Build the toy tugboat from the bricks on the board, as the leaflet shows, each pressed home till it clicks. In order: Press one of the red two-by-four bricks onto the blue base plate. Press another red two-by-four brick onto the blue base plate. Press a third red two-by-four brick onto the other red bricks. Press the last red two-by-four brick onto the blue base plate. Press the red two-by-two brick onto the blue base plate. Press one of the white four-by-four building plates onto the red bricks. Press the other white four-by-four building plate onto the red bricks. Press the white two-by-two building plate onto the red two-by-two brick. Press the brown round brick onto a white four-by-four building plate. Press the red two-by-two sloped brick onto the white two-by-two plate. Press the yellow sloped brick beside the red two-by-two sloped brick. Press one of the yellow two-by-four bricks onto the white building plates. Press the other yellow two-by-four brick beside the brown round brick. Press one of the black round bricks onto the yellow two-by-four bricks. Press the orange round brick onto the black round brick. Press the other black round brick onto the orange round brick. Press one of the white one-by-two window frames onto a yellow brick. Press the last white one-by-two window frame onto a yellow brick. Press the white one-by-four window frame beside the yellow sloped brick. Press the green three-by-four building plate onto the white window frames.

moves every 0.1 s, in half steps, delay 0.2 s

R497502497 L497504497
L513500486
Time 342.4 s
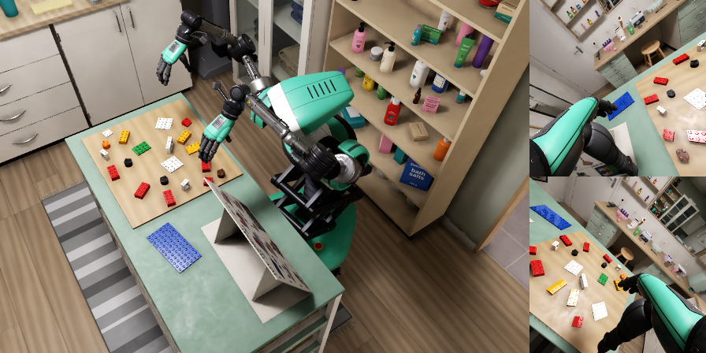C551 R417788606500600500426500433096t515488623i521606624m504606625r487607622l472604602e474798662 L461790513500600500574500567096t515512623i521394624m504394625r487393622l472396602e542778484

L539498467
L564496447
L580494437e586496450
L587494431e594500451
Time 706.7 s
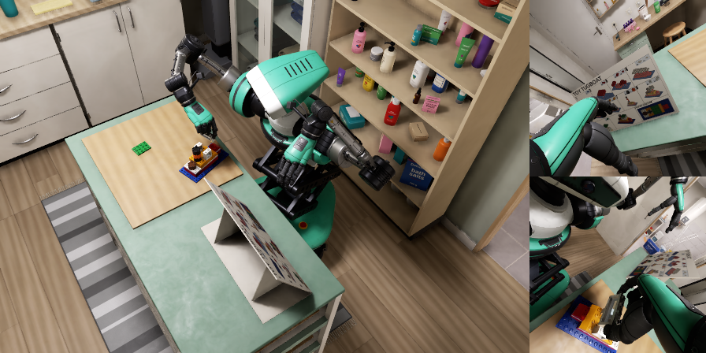C551 R448812554501600500579499439038t515511624i515584625m507545562r490543556l478542551e422787642 L525785486500600499565500576096t515512623i521394624m504394625r487393622l472396602e596801492

Rt503523497i501478497
R498502499
R497508505495504505500
R497514511490506509500
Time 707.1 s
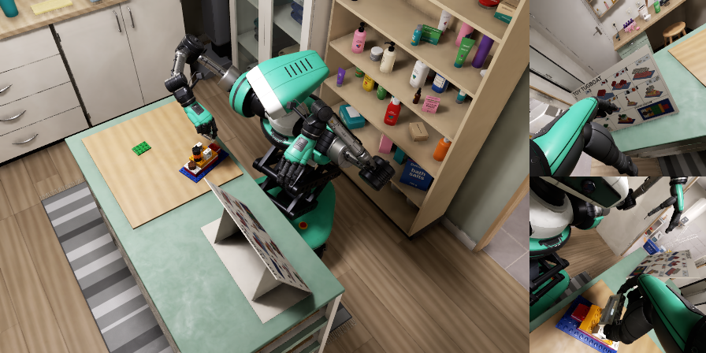C551 R448812554502600500579499439038t516511625i515583625m507545562r490543556l478542551e422787642 L525785486500600499565500576096t515512623i521394624m504394625r487393622l472396602e596801492

R499524511491504507500
R499536502
R499542496
R498542494
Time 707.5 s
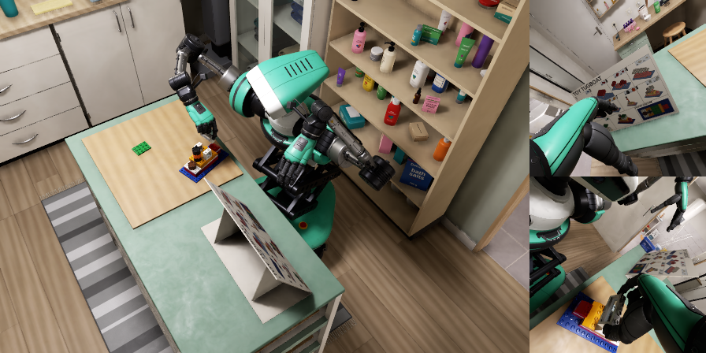C551 R448816556497600495577499437038t516511625i514583625m507545562r490543556l478542551e422790647 L525785486500600499565500576096t515512623i521394624m504394625r487393622l472396602e596801492

R497540497t500523496
R498538499
R497532497
R496524493
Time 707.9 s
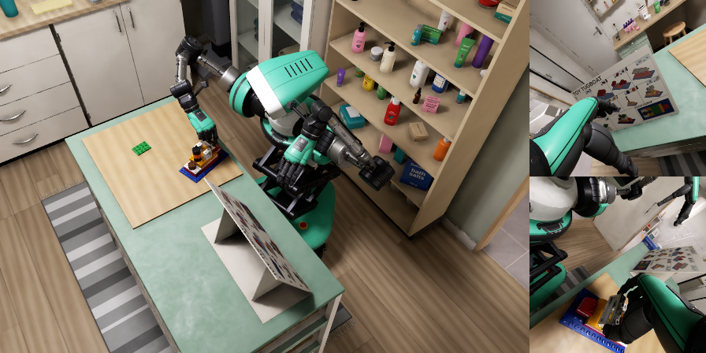C551 R448825556497600495577499437038t516511624i514584625m507545562r490543556l478542551e421793649 L525785486500600499565500576096t515512623i521394624m504394625r487393622l472396602e596801492

R496518495
R499514496
R499508496
R497506497
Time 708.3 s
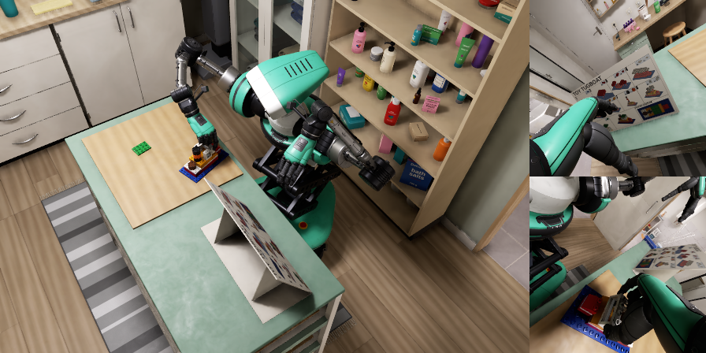C551 R448829556497600495577499437038t516511624i514584625m507545562r490543556l478542551e420795649 L525785486500600499565500576096t515512623i521394624m504394625r487393622l472396602e596801492

hold
hold
Rt500523497i503478497
hold
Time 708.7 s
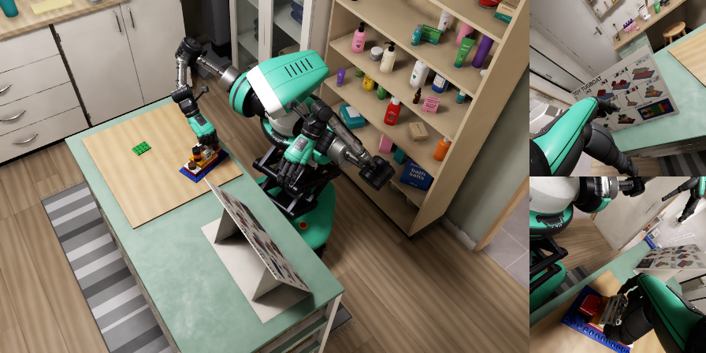C551 R448830556497600495577499437038t516511624i514583625m507545562r490543556l478542551e420795649 L525785486500600499565500576096t515512623i521394624m504394625r487393622l472396602e596801492

hold
R499504496500498500500
R501504496500496500500
R501504496502496499500
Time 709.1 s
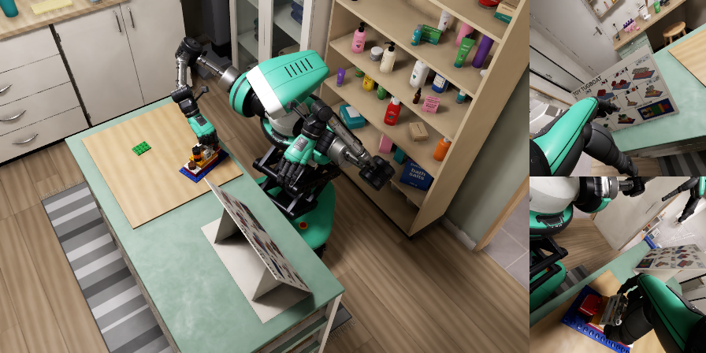C551 R448830556497600494577499437038t515511624i515583625m507545562r490543556l478542551e420795649 L525785486500600499565500576096t515512623i521394624m504394625r487393622l472396602e596801492

R497504497
hold
R496506495
R498510494
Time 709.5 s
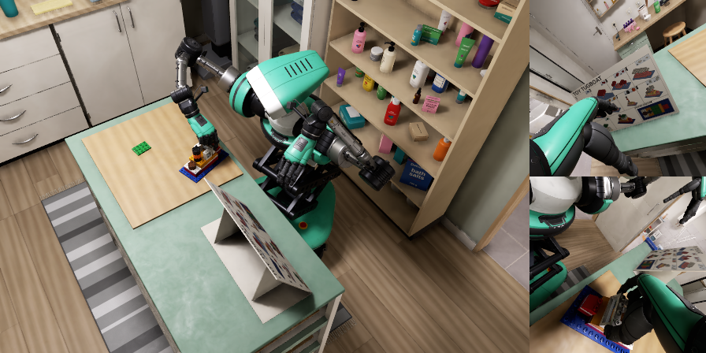C551 R448830556497600495579499438038t514511624i515583625m507545562r490543556l478542551e420795649 L525785486500600499565500576096t515512623i521394624m504394625r487393622l472396602e596801492

R499518496
R499522498
R497526497
hold
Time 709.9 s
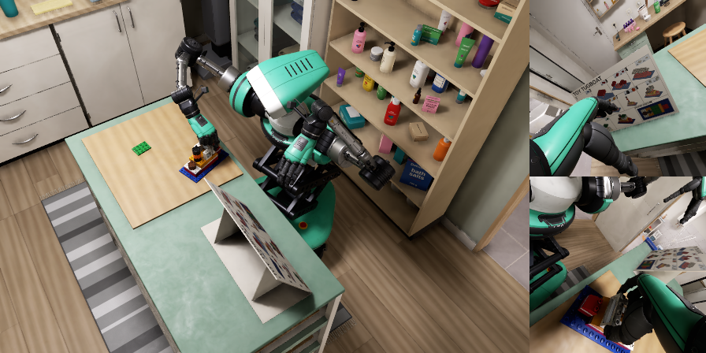C551 R448830556497600494579499438039t514510624i516583625m507545562r490543556l478542551e420795649 L526785486500600499565501576096t515512623i521394624m504394625r487393622l472396602e596801492

hold
R497512497
hold
hold
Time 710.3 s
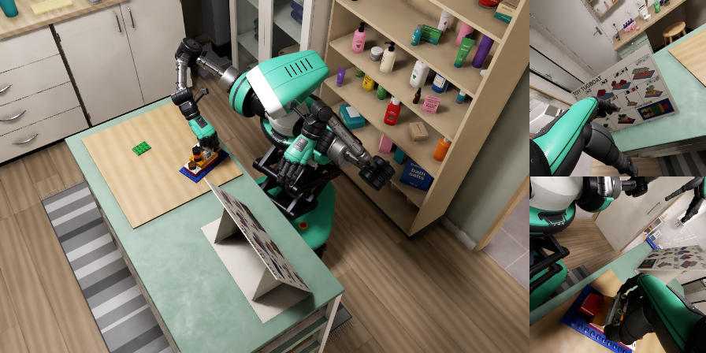C551 R448832556497600494579499438039t514510624i515583625m507545562r490543556l478542551e419796649 L525785486500600499565500576096t515512623i521394624m504394625r487393622l472396602e596801492

hold
R496508495
R494506493t503523497
R494512493
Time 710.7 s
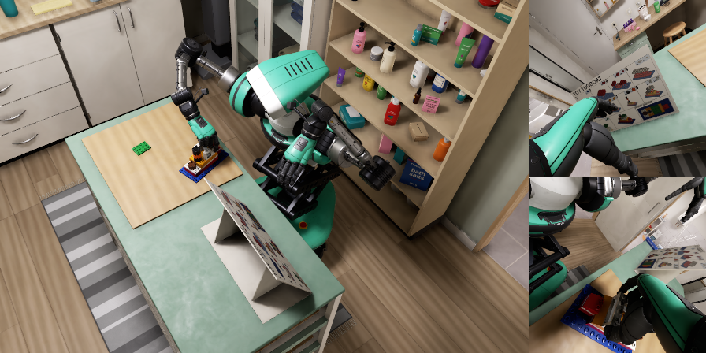C551 R448832555497600494579499438039t514510624i515583625m507545562r490543556l478542551e419796649 L525785486500600499565500576096t515512623i521394624m504394625r487393622l472396602e596801492

R495520495
R495526497
R495530495
hold
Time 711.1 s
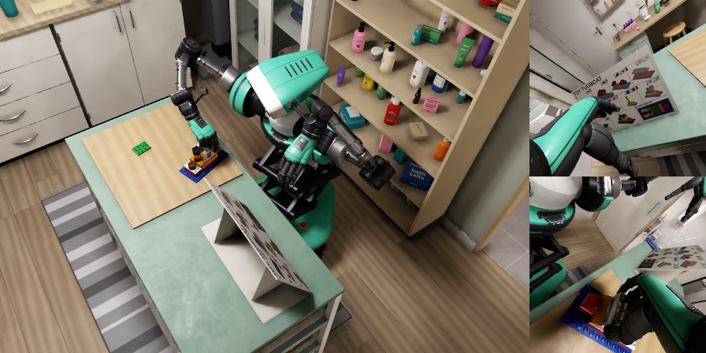C551 R448832555497600494579499438038t515510624i516583625m507545562r490543556l478542551e419796648 L526785486500600499565501576096t515512623i521394624m504394625r487393622l472396602e596801492

R497518497
hold
hold
hold
R497508497t501512499i501489499
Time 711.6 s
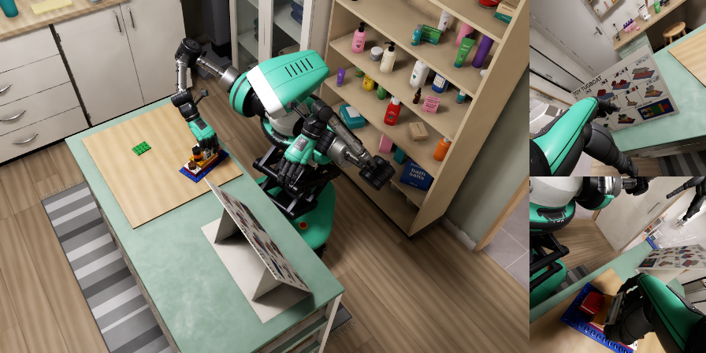C551 R448834555497600494579499438039t515510624i515583625m507545562r490543556l478542551e419796648 L526785486500600499565500576096t515512623i521394624m504394625r487393622l472396602e596801492

R497500497t499500500i500499500
R497500497t500499500i500501500
Rt500498500i500501500
R498498499t500498500i500502500
R497492497t500498500i500502500
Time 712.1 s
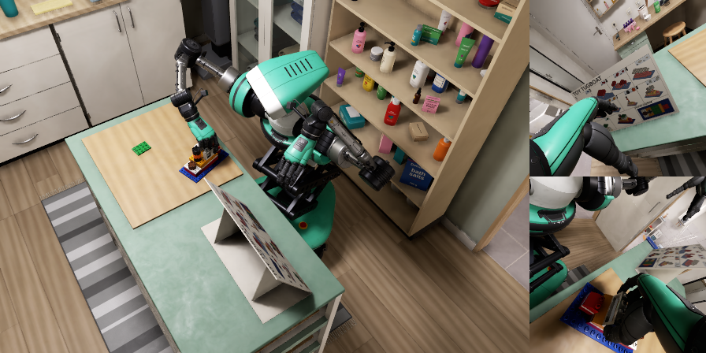C551 R448833555497600495579499438041t515509624i515585625m507545562r490543556l478542551e419796648 L525785486500600499565500576096t515512623i521394624m504394625r487393622l472396602e595801492

R499474496t500495500i500506500m500499504r500498504l500499503
R499456496i500504500m500499506r500499504
R499440496t500497500m500500507r500498507l501498506
R499432496m500500506l500499503
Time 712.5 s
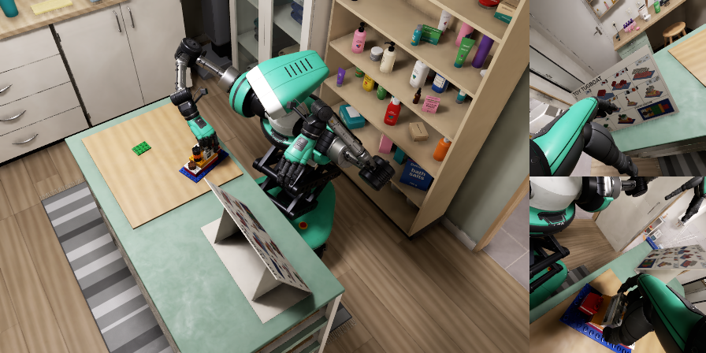C551 R448830555497600495579499438045t515506624i515588625m507545563r490543556l478542551e420795648 L525785486500600499565500576096t515512623i521394624m504394625r487393622l472396602e595801492

R499442496m500500506r500500504
R497460497r500500502l500500502
R497482497r500500502
hold
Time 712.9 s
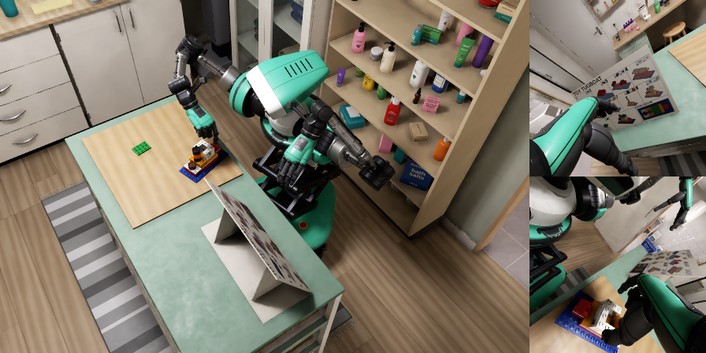C551 R448817555497600495579499438049t515503624i515590625m507544572r490541563l478540556e422790646 L525785486500600499565500576096t515512623i521394624m504394625r487393622l472396602e596801492

Rr500500502l500500502
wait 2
Rt500498501i500502501
Rt500494501i500507501
Rt500489500i500512500
Rt500488498i500512498
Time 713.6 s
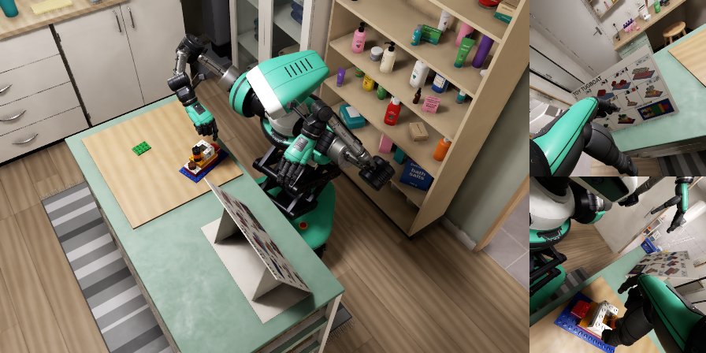C551 R448814555497600495579499438049t515503624i515590625m507544574r490541566l478540559e422789646 L525785486500600499565500576096t515512623i521394624m504394625r487393622l472396602e596801492

Rt500491498l501499500
hold
hold
hold
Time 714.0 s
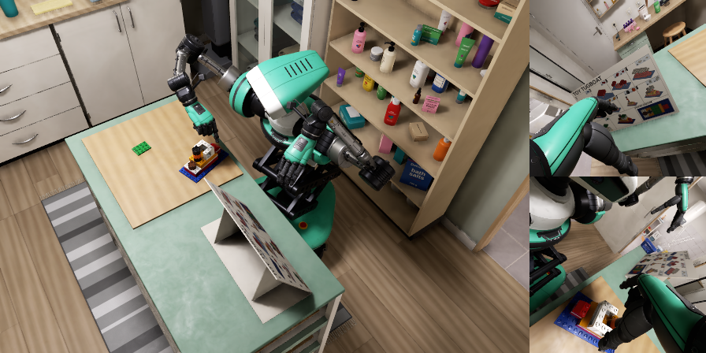C551 R448814555497600495579499438069t515490624i515605624m507544574r490541566l478539559e422789646 L525785486500600499565500576096t515512623i521394624m504394625r487393622l472396602e596801492

R469502502500520500500t500502501i500498501
R436504507499542498500t500508502i500492502
R411506510499558498500t500511501i500489501
R401506511501568498500t500513501i500488501
R397506512501572498500i500493499
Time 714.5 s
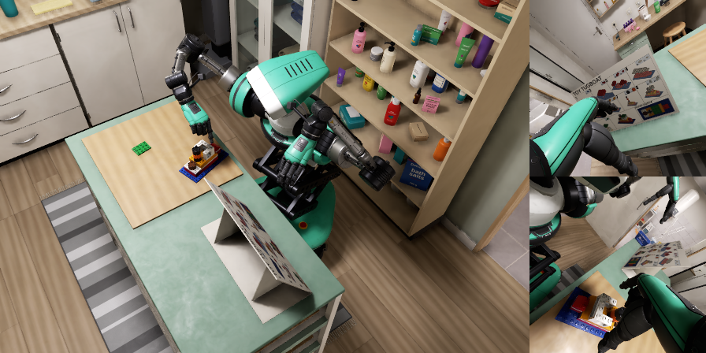C551 R441815556497600495568499427068t515490624i515602625m507544574r490541566l479539559e422792649 L525785486500600499565500576096t515512623i521394624m504394625r487393622l472396602e596801492

R395506512499572498500i500494494
R395506512499572498500i500497496
R395506512501572498500t500500497i500498495
R395506510502572499500t500501497
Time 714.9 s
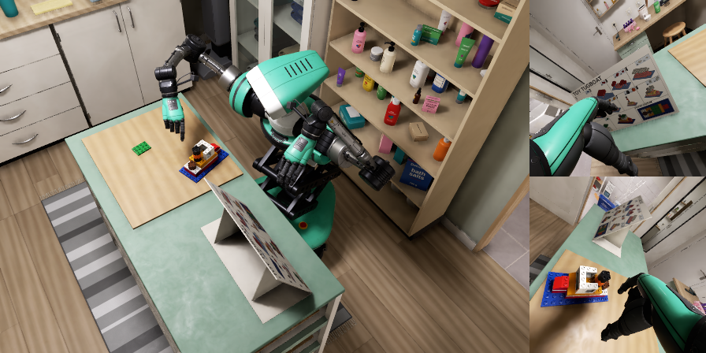C551 R420816560498600497523498403047t515504626i515589625m507544574r490541566l479539559e423797657 L525785486500600499565500576096t515512623i521394624m504394625r487393622l472396602e596801492

R395506510500572500500t500503495
R395506510500574500500t500504499i500498500
R399510511502572499500t500508501i500492499m500500498r500500498l500501499
R415524509502560499500t500500498i500500499m499500500r500499500l500500501e503506510
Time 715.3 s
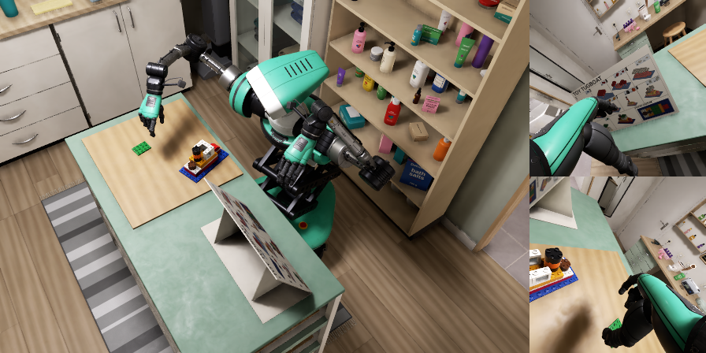C551 R397817563499600499470498405045t515506622i515586620m507544574r490541566l479539559e424798660 L525785486500600499565500576096t515512623i521394624m504394625r487393622l472396602e596801492

R435542503500544500500t499499496l500500501e500518515
R459556501500524500500i500505500l500500501e499530525
R481562497t500499498m500500501e496542532
R491568496502502501500
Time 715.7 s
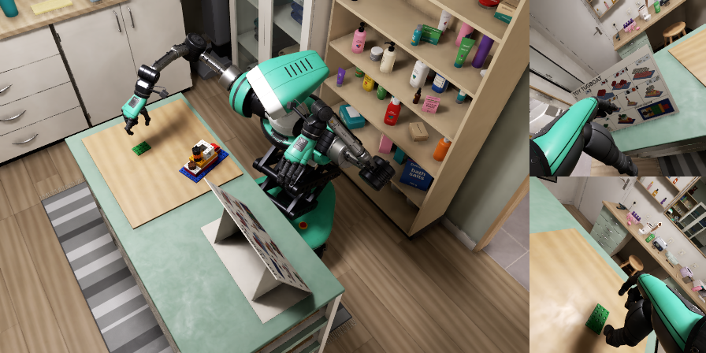C551 R380823566500600499432500427040t515509620i515584619m506544574r490540566l479539560e423796657 L525785486500600499565500576096t515512623i521394624m504394625r487393622l472396602e595801492

R495568497
R496560495500500500500
R495550495
R495530495
